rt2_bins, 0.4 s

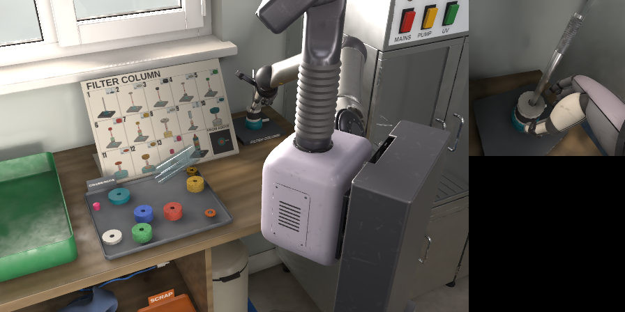R 499 -569 99, 43 0 -90, 1 -100 0, 39, tips 12 4 105, 13 75 105, 5 36 62, -8 34 55. Base. Camera -243 683 811, 47 -71 -53, -83 -55 -1

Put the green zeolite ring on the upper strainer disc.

0 122 194 145 128 128 128 129 128 128 128 128 128 128 128 128 128 128 128 128 128 128 128
